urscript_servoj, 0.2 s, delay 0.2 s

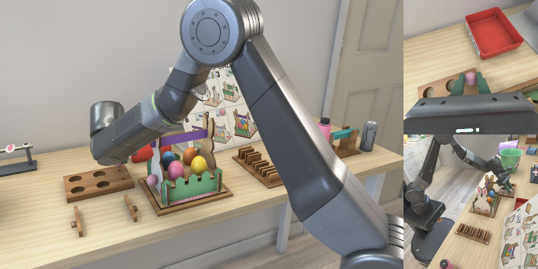R joints -37 47 80 -53 39 91, 677 279 833, 62 -16 -77, -26 -97 0, 28. Torso joints 309. Base. Camera -161 417 1269, 83 -39 -40, -43 -90 1
servoj([-0.6504, 0.8200, 1.3922, -0.9272, 0.6834, 1.5854])
rq_move(190)
set_torso([0.309])
set_base([0.000, 0.000, 0.0000])

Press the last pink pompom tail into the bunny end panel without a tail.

servoj([-0.6122, 0.6842, 1.2320, -0.4805, 0.8659, 1.3020])
rq_move(255)
